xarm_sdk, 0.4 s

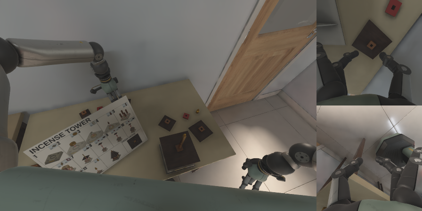R 262 -420 4, 0 1 -100, -96 28 0, 30, tips 0 -25 145, 23 101 131, 0 23 146, -23 100 131. L 590 317 120, -1 -2 -100, 76 64 -2, 51, tips 0 35 145, 23 -103 129, 0 -34 146, -23 -103 129. Base. Camera 126 6 739, 57 5 -82, 9 -100 0
right.set_servo_cartesian([262.0, -420.3, 4.3, 179.8, 0.4, -106.1])
right.set_gripper_position(200)
right.move_thumb(0.0, -24.6, 144.7)
right.move_index(23.0, 100.7, 131.0)
right.move_middle(0.0, 22.7, 146.2)
right.move_ring(-23.0, 100.3, 131.3)
left.set_servo_cartesian([589.6, 316.6, 119.8, -178.9, 0.6, 130.1])
left.set_gripper_position(341)
left.move_thumb(0.0, 34.5, 144.6)
left.move_index(23.0, -102.6, 129.1)
left.move_middle(0.0, -33.7, 146.3)
left.move_ring(-23.0, -102.6, 129.0)
base.move(0.0, 0.0, 0.0)

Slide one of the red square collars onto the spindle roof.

right.set_servo_cartesian([262.4, -419.9, 4.9, 179.8, 0.3, -106.1])
right.set_gripper_position(197)
right.move_thumb(0.0, -24.3, 144.7)
right.move_index(23.0, 102.9, 128.8)
right.move_middle(0.0, 23.2, 146.4)
right.move_ring(-23.0, 103.5, 128.1)
left.set_servo_cartesian([570.3, 419.9, 77.0, -179.9, 0.4, 116.2])
left.set_gripper_position(339)
left.move_thumb(0.0, 34.8, 144.6)
left.move_index(23.0, -102.4, 129.2)
left.move_middle(0.0, -33.8, 146.2)
left.move_ring(-23.0, -103.0, 128.6)
base.move(0.0, 0.1, 0.0)
